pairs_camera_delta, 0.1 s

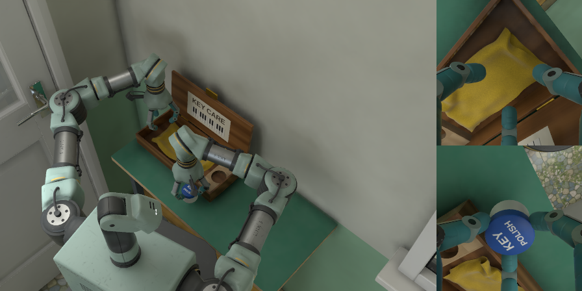R -90 139 1531, 0 63 78, -96 -21 17, 43, tips 0 -29 146, 26 15 146, -25 15 146. L -197 -89 1677, 1 63 78, -52 -66 54, 54, tips 0 35 147, 31 -17 147, -30 -17 147. Base. Camera 1369, -1 -62 -78

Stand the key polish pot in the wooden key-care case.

R: position x=+33 y=-38 z=+9 rotation rx=+0.0 ry=-7.1 rz=-9.0 grip=-15 thumb thumb_x=+0 thumb_y=+12 thumb_z=-4 index index_x=-16 index_y=-10 index_z=-6 middle middle_x=+15 middle_y=-9 middle_z=-6 | L: position x=+0 y=+0 z=+0 grip=-1 thumb thumb_x=+0 thumb_y=+0 thumb_z=+0 index index_x=+0 index_y=-1 index_z=+0 middle middle_x=+0 middle_y=+0 middle_z=+0 | base forward=+0 left=+0 turn_left=+0.0
